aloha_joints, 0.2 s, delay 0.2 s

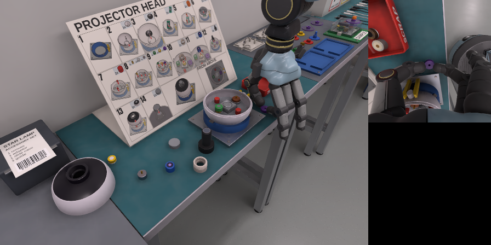R joints 84 55 49 106 -58 48 -162, 489 -479 9, -1 0 -100, -93 36 0, 15, tips 0 -21 158, 30 95 176, 0 18 160, -30 97 176. Torso joints 479. Camera 313 72 439, 49 -57 -66, -78 -62 -4
[1.465, 0.966, 0.863, 1.858, -1.012, 0.837, -2.826, 0.10, 0.000, -0.021, 0.158, 0.030, 0.095, 0.176, 0.000, 0.018, 0.160, -0.030, 0.097, 0.176, 0.479]

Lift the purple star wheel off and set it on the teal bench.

[1.465, 0.966, 0.862, 1.858, -1.012, 0.836, -2.827, 0.14, 0.000, -0.023, 0.158, 0.030, 0.112, 0.167, 0.000, 0.021, 0.160, -0.030, 0.115, 0.165, 0.479]
